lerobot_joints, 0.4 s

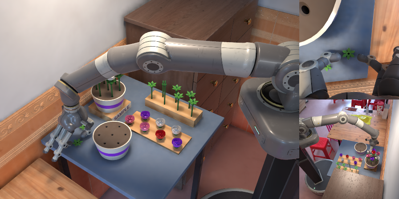R joints 14 82 -18 50 11 59 -88, 732 -259 801, 4 3 -100, 79 61 5, 45, tips 0 -35 157, 30 125 157, 0 33 160, -30 125 157. Torso joints 891. Base. Camera 574 713 1827, -11 -75 -65, -99 15 0
{"j1.pos": 14.1, "j2.pos": 81.8, "j3.pos": -18.4, "j4.pos": 49.8, "j5.pos": 11.5, "j6.pos": 59.1, "j7.pos": -88.1, "grip.pos": 29, "thumb_x.pos": 0.0, "thumb_y.pos": -35.2, "thumb_z.pos": 157.5, "index_x.pos": 30.3, "index_y.pos": 124.7, "index_z.pos": 156.5, "middle_x.pos": 0.0, "middle_y.pos": 33.0, "middle_z.pos": 159.8, "ring_x.pos": -30.3, "ring_y.pos": 125.0, "ring_z.pos": 156.7, "t1.pos": 891.0, "forward.pos": 0.0, "left.pos": 0.0, "turn_left.pos": 0.0}

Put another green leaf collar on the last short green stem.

{"j1.pos": 14.4, "j2.pos": 83.3, "j3.pos": -18.1, "j4.pos": 48.4, "j5.pos": 11.7, "j6.pos": 58.4, "j7.pos": -87.8, "grip.pos": 30, "thumb_x.pos": 0.0, "thumb_y.pos": -35.6, "thumb_z.pos": 157.6, "index_x.pos": 30.3, "index_y.pos": 124.7, "index_z.pos": 156.4, "middle_x.pos": 0.0, "middle_y.pos": 33.0, "middle_z.pos": 159.7, "ring_x.pos": -30.3, "ring_y.pos": 125.0, "ring_z.pos": 156.8, "t1.pos": 891.0, "forward.pos": 0.0, "left.pos": 0.0, "turn_left.pos": 0.0}
